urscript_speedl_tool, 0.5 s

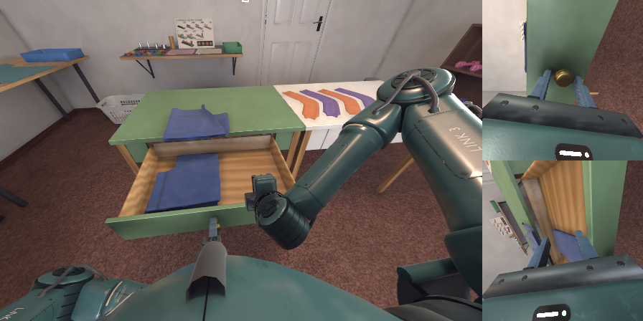R 44 377 283, -11 61 78, 9 79 -61, 50. L -85 502 226, -14 26 96, 4 97 -25, 45. Base. Head -9 43. Camera 551, 0 68 73, 100 0 0

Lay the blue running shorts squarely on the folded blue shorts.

speedl(in_tool([0.011, -0.005, 0.007, 0.00, 0.00, 0.00]), a=5) # right
rq_move(139) # right
speedl(in_tool([-0.037, 0.006, -0.014, -0.11, 0.05, 0.01]), a=5) # left
rq_move(149) # left
set_base([0.000, 0.000, 0.000])
set_head([0.00, 0.00])
